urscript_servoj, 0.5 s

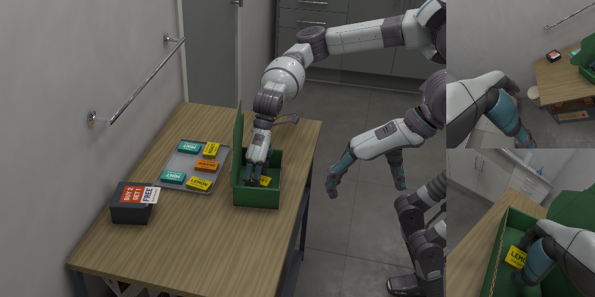R joints 98 29 -83 96 69 -52 5, 730 88 27, 0 0 -100, 47 88 0, 57, tips 22 19 153, 30 97 155, 6 97 155. L joints 40 78 31 108 81 -97 11, 557 611 426, 0 0 -100, -100 0 0, 119, tips 21 14 152, 30 -130 154, 6 -130 154. Torso joints 422. Base. Camera 862 1434 1128, -1 -81 -59, -100 3 -2
servoj([1.7111, 0.5070, -1.4563, 1.6716, 1.2039, -0.9002, 0.0875]) # right
rq_move(132) # right
set_thumb([0.022, 0.019, 0.153]) # right
set_index([0.030, 0.097, 0.155]) # right
set_middle([0.006, 0.097, 0.155]) # right
servoj([0.6913, 1.3534, 0.5351, 1.8785, 1.4079, -1.7000, 0.1954]) # left
rq_move(0) # left
set_thumb([0.021, 0.014, 0.152]) # left
set_index([0.030, -0.130, 0.154]) # left
set_middle([0.006, -0.130, 0.154]) # left
set_torso([0.422])
set_base([0.000, 0.000, 0.0000])

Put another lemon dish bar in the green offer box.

servoj([1.7996, 0.5202, -1.4204, 1.7242, 1.2725, -0.9811, 0.1179]) # right
servoj([0.6926, 1.3543, 0.5362, 1.8779, 1.4092, -1.7006, 0.1953]) # left
set_base([0.000, 0.000, -0.0001])
